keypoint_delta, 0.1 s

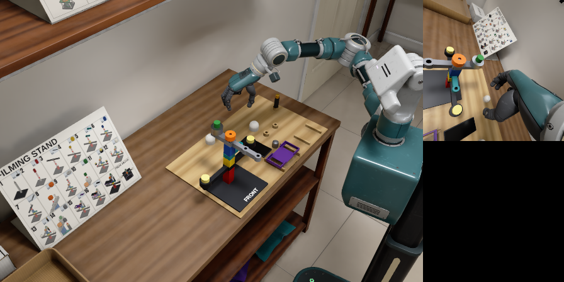R 103 917 1156, -1 100 1, -99 0 -13, 56, tips 15 12 124, 24 82 126, 6 82 125, -10 40 66, -21 39 60. Base. Camera 1179, 0 69 73, 100 -1 0

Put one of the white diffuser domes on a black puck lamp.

R527526553501500499501501498t500500500i500500500m500500500r500500500l500500500 B500500500
